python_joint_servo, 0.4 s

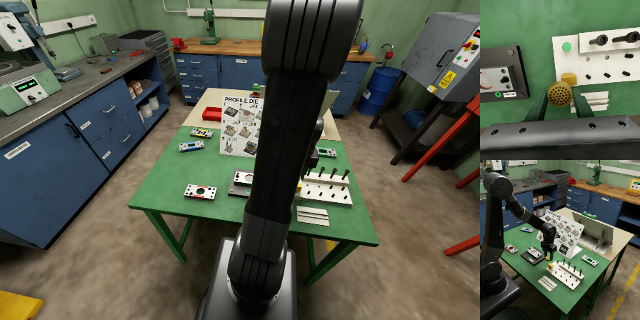R joints 7 25 107 -1 48 -8, 418 -115 985, 0 -1 -100, 2 -100 1, 43. Torso joints 493. Base. Camera -89 15 1538, 70 13 -70, 18 -98 0
arm.servo_j([0.131, 0.428, 1.872, -0.015, 0.839, -0.141])
arm.gripper.move(0.043)
torso.move(0.493)
base.move(0.000, 0.000, 0.000)

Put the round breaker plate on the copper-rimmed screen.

arm.servo_j([-0.117, 0.397, 1.750, -0.006, 0.991, 0.100])
arm.gripper.move(0.033)
